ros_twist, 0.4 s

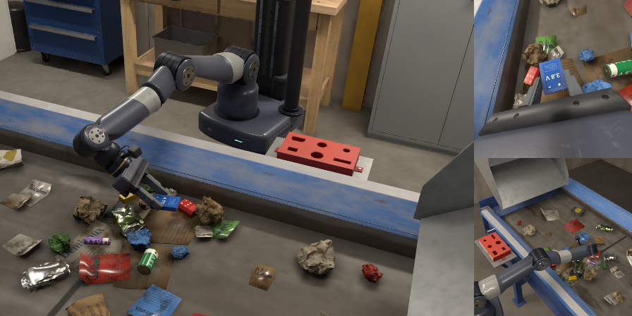R 670 173 89, -33 68 -66, 90 43 0, 45. Camera 1481 904 914, -71 -45 -54, -56 83 5

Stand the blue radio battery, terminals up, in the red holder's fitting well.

twist: {linear: {x: -0.018, y: 0.011, z: 0.039}, angular: {x: -0.10, y: -0.01, z: 0.00}}
gripper: {position: 0.035}
